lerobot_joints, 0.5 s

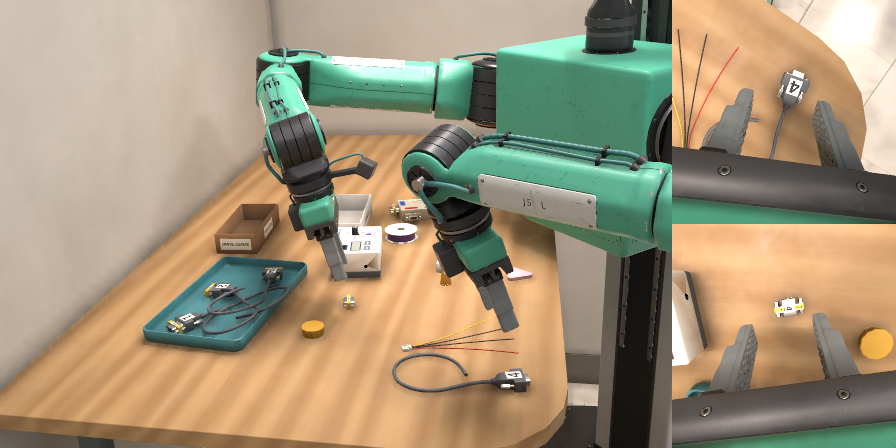R joints 99 35 -97 107 110 -83 -81, 503 -98 69, -21 12 -97, 49 87 0, 47. L joints 98 47 -92 116 112 -103 -128, 443 212 104, -32 11 -94, 33 94 0, 50. Torso joints 471. Base. Camera 1000 885 557, -42 -83 -36, -88 47 -7
{"right_j1.pos": 98.7, "right_j2.pos": 35.3, "right_j3.pos": -97.5, "right_j4.pos": 107.0, "right_j5.pos": 109.6, "right_j6.pos": -83.1, "right_j7.pos": -81.2, "right_grip.pos": 43, "left_j1.pos": 98.2, "left_j2.pos": 46.8, "left_j3.pos": -91.8, "left_j4.pos": 116.0, "left_j5.pos": 112.1, "left_j6.pos": -103.4, "left_j7.pos": -128.0, "left_grip.pos": 46, "t1.pos": 470.9, "forward.pos": 0.0, "left.pos": 0.0, "turn_left.pos": 0.0}

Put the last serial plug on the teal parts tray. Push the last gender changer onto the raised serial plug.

{"right_j1.pos": 98.7, "right_j2.pos": 35.3, "right_j3.pos": -97.5, "right_j4.pos": 107.0, "right_j5.pos": 109.6, "right_j6.pos": -83.1, "right_j7.pos": -81.0, "right_grip.pos": 43, "left_j1.pos": 93.9, "left_j2.pos": 49.7, "left_j3.pos": -93.4, "left_j4.pos": 117.8, "left_j5.pos": 105.3, "left_j6.pos": -102.0, "left_j7.pos": -134.5, "left_grip.pos": 46, "t1.pos": 471.0, "forward.pos": 0.1, "left.pos": 0.0, "turn_left.pos": 0.0}
